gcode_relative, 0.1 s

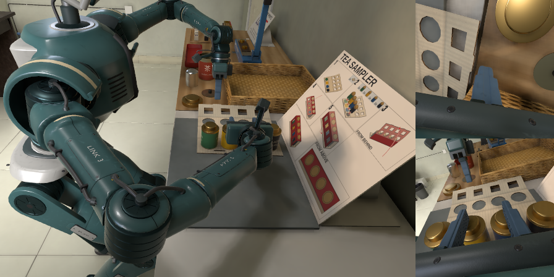R 463 -61 99, 3 96 -26, 100 -3 0, 54. L 414 190 46, -1 -25 -97, 3 97 -25, 0. Base. Camera 313 -716 519, 7 80 -59, 100 -4 5

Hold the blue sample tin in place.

T1 G91 G1 X0.0 Y0.0 Z-2.4
T2 G91 G1 X0.2 Y-2.8 Z-7.3 A0.0 B0.0 C0.0 S0.4
